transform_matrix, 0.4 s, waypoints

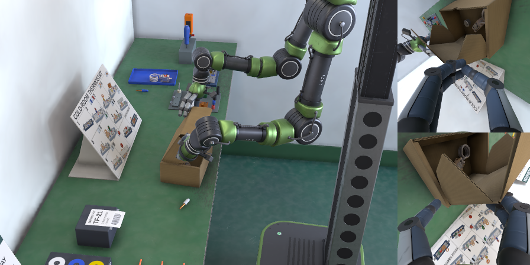R 560 35 961, 21 68 -70, 16 69 71, 87, tips 0 -52 146, 12 55 146, -12 50 146. L 518 298 1003, 37 -79 -50, 41 62 -67, 0, tips 0 4 144, 12 -4 146, -12 -4 146. Base. Camera 170 1815 2068, 16 -82 -54, -98 -19 0
right matrix: -0.965 0.156 0.213 0.560 0.261 0.686 0.679 0.035 -0.040 0.711 -0.702 0.961; gripper: 0.087; thumb: 0.000 -0.052 0.146; index: 0.012 0.055 0.146; middle: -0.012 0.050 0.146
left matrix: -0.835 0.408 0.369 0.518 -0.046 0.617 -0.785 0.298 -0.548 -0.673 -0.497 1.003; gripper: 0.000; thumb: 0.000 0.004 0.144; index: 0.012 -0.004 0.146; middle: -0.012 -0.004 0.146
base: 0.000 0.000 0.000

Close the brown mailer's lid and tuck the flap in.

right matrix: -0.967 0.196 0.164 0.558 0.255 0.738 0.625 0.035 0.001 0.646 -0.763 0.964; gripper: 0.085; index: 0.012 0.050 0.147
left matrix: -0.808 0.476 0.349 0.493 0.131 0.721 -0.680 0.213 -0.575 -0.504 -0.645 1.049; gripper: 0.001; thumb: 0.000 0.003 0.144
